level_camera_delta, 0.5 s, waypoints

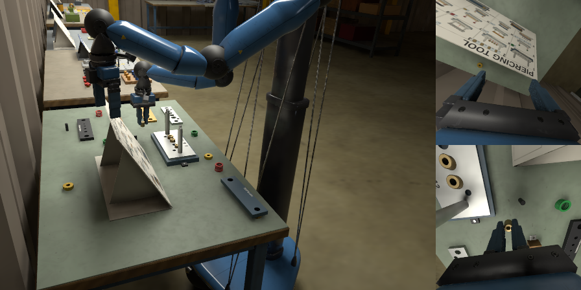R -293 608 1425, -5 100 0, -88 -4 -47, 17. L -290 365 941, 0 100 0, 61 0 -79, 94. Base. Camera 691, 2 44 90, 100 -5 0

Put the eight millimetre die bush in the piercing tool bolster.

R605490404498505497483 L500500500 B500500500
